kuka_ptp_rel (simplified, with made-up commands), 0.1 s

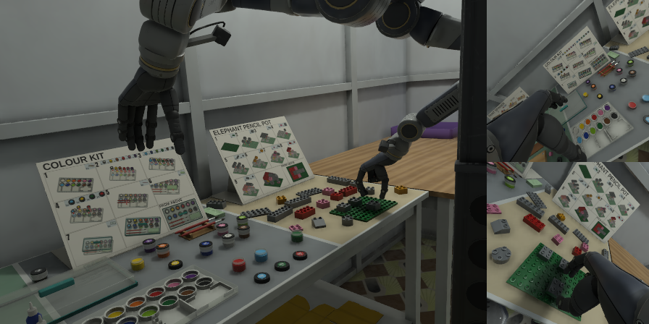R joints 0 -61 10 114 -2 -17 17, 169 -274 55, 0 0 -100, 95 -31 0, 44, tips 15 17 124, 23 76 125, 7 77 125, -10 41 64, -22 40 58. L joints -2 102 101 113 -68 -98 -128, 363 400 331, 0 0 -100, -95 30 0, 96, tips 15 12 123, 21 -106 124, 4 -106 125, -13 -107 122, -28 -104 102. Torso joints 731. Base. Camera -95 856 422, 53 -82 -21, -85 -52 -9

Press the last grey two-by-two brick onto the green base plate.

R: PTP_REL {A1 0.44, A2 0.98, A3 2.89, A4 1.02, A5 1.75, A6 -2.81, A7 1.47}
R: GRIP(44.5)
